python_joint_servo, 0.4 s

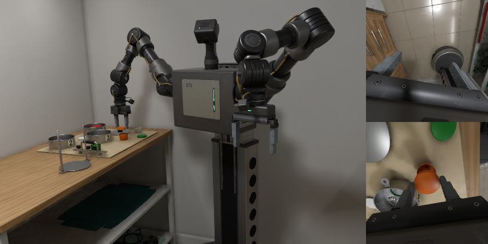R joints 16 136 -77 128 -25 11 81, 116 -620 940, 0 0 -100, -24 97 0, 57. L joints -27 132 25 105 -70 33 130, 452 475 1082, 0 0 -100, 0 -100 0, 110. Torso joints 695. Base. Camera 1290 1008 1368, -70 -68 -21, -69 72 -4
right.servo_j([0.273, 2.375, -1.340, 2.226, -0.434, 0.195, 1.421])
right.gripper.move(0.057)
left.servo_j([-0.463, 2.307, 0.434, 1.838, -1.230, 0.578, 2.272])
left.gripper.move(0.110)
torso.move(0.695)
base.move(0.000, 0.000, 0.000)

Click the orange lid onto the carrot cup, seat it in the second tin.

right.servo_j([0.289, 2.309, -1.389, 2.213, -0.421, 0.133, 1.466])
right.gripper.move(0.045)
